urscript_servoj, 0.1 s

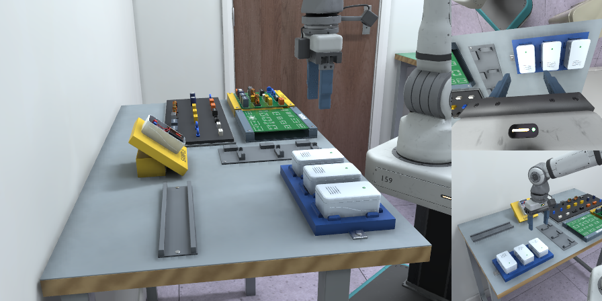R joints 9 -1 117 0 63 -152, 435 -61 993, 0 0 -100, 60 80 0, 70. Torso joints 377. Camera 1133 454 1200, -62 -70 -34, -74 67 -3
servoj([0.1607, -0.0138, 2.0487, -0.0002, 1.1072, -2.6593])
rq_move(92)
set_torso([0.377])

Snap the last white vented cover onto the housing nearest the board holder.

halt
